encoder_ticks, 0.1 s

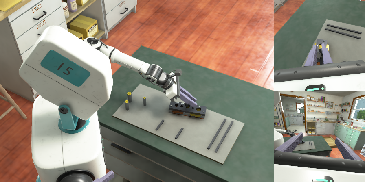R joints -4 52 112 142 -41 94 23, 191 -297 466, 84 54 -7, 53 -84 -8, 128. L joints 72 71 -86 106 -125 40 37, 589 334 87, 68 -15 -72, -21 -98 0, 19. Torso joints 347. Base. Camera 161 -837 1363, 10 71 -70, 98 -19 -5
2000,2638,3326,3663,1583,3113,2312,128,2866,2857,1064,3255,626,2503,2473,19,347,0,0,2048

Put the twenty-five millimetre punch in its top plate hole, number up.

2001,2638,3327,3662,1584,3114,2312,128,2872,2881,1070,3284,634,2513,2470,37,347,0,0,2048
